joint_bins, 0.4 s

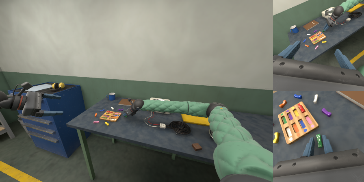R joints 75 66 -81 115 -121 47 33, 817 -312 877, 65 30 -70, 42 -91 0, 26. L joints 52 38 -26 118 87 -73 144, 736 106 1123, 31 -83 -46, -91 -12 -40, 110. Torso joints 566. Camera 143 -47 1367, 82 -46 -34, -49 -87 0

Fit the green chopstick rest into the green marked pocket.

127 125 128 125 127 128 128 60 128 128 128 128 128 128 128 255 128
